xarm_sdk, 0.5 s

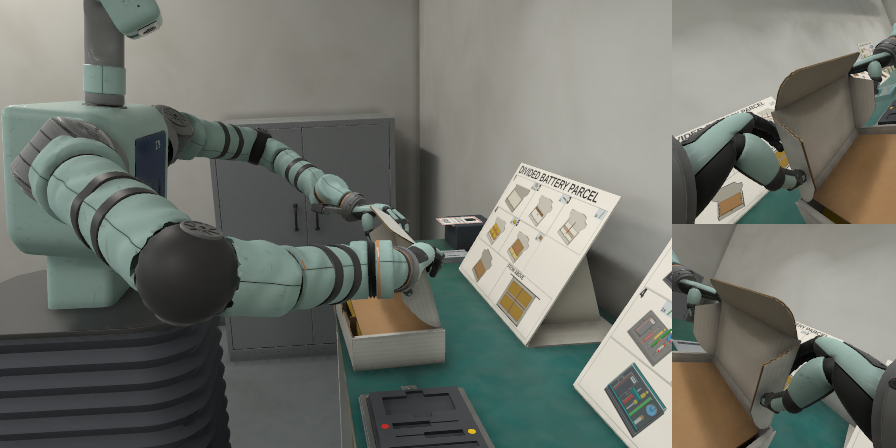R 546 -105 148, 19 62 -76, 73 43 54, 38, tips 14 13 105, 18 65 105, 4 64 105. L 534 122 146, 27 -59 -76, -78 34 -53, 38, tips 13 -14 104, 17 -64 105, 3 -64 105. Base. Camera 373 -940 463, 5 97 -25, 100 -6 -4
right.set_servo_cartesian([546.5, -104.6, 148.1, 144.9, -21.4, 135.0])
right.set_gripper_position(404)
right.move_thumb(14.0, 13.3, 104.7)
right.move_index(17.5, 64.8, 105.3)
right.move_middle(3.7, 63.7, 105.3)
left.set_servo_cartesian([534.0, 122.0, 146.1, -145.2, -21.4, -127.7])
left.set_gripper_position(400)
left.move_thumb(12.6, -13.5, 104.1)
left.move_index(17.3, -64.2, 105.4)
left.move_middle(3.3, -63.8, 105.5)
base.move(0.0, 0.0, 0.0)

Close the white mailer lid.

right.set_servo_cartesian([514.9, -102.0, 133.6, 144.9, -23.3, 138.8])
right.set_gripper_position(376)
right.move_thumb(16.3, 15.7, 104.8)
right.move_index(17.8, 63.6, 105.2)
right.move_middle(3.7, 63.8, 104.5)
left.set_servo_cartesian([501.2, 112.1, 130.8, -144.8, -23.3, -132.1])
left.set_gripper_position(249)
left.move_thumb(13.6, -25.3, 102.9)
left.move_index(17.0, -56.8, 104.4)
left.move_middle(3.3, -59.7, 104.5)
base.move(0.0, -0.1, 0.0)
